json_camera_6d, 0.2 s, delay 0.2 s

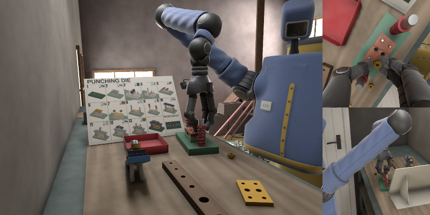R 139 63 796, 3 99 15, 76 -12 64, 16, tips 0 -20 176, 15 19 178, -15 19 178. Camera 281, -3 -99 -15
{"arm": {"position": [0.139, 0.063, 0.796], "rotation": [-0.652, -0.092, 0.752, 0.757, -0.124, 0.641], "gripper": 0.016, "thumb": [0.000, -0.020, 0.176], "index": [0.015, 0.019, 0.178], "middle": [-0.015, 0.019, 0.178]}}

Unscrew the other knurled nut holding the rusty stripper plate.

{"arm": {"position": [0.137, 0.062, 0.797], "rotation": [0.041, -0.146, 0.988, 0.999, -0.027, -0.045], "gripper": 0.026, "thumb": [0.000, -0.024, 0.176], "index": [0.015, 0.024, 0.178], "middle": [-0.015, 0.023, 0.178]}}
